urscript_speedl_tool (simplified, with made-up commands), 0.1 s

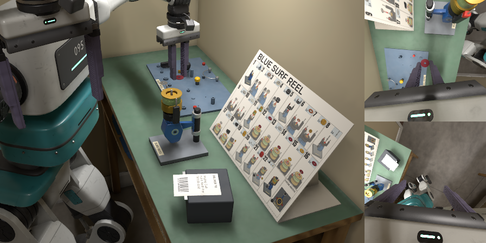R -199 352 560, 0 100 0, -78 0 -63, 128. L -5 599 1149, 1 100 0, -85 1 -52, 28. Base. Camera 757, 1 56 83, 100 -1 0

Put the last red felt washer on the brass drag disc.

right: speedl(in_tool([0.000, 0.000, 0.000, 0.00, 0.00, 0.00]), a=5)
right: rq_move(0)
left: speedl(in_tool([0.149, 0.126, -0.138, 0.06, -0.03, -0.29]), a=5)
left: rq_move(253)
set_base([0.000, 0.000, 0.00])
